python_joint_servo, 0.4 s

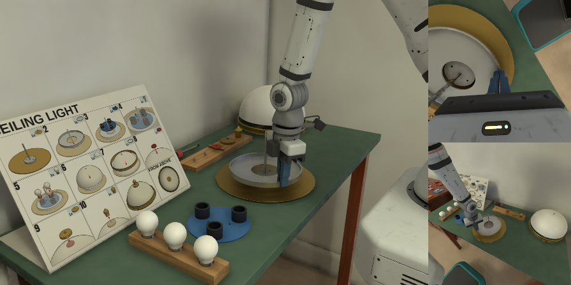R joints 6 34 133 1 13 -68, 438 -39 42, 1 0 -100, -88 48 -1, 2. Torso joints 516. Base. Camera -10 744 497, 61 -70 -37, -76 -65 -1
arm.servo_j([0.105, 0.593, 2.315, 0.014, 0.222, -1.186])
arm.gripper.move(0.002)
torso.move(0.516)
base.move(0.000, 0.000, 0.000)

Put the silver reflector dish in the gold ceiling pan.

arm.servo_j([0.105, 0.597, 2.315, -0.002, 0.213, -1.170])
arm.gripper.move(0.000)
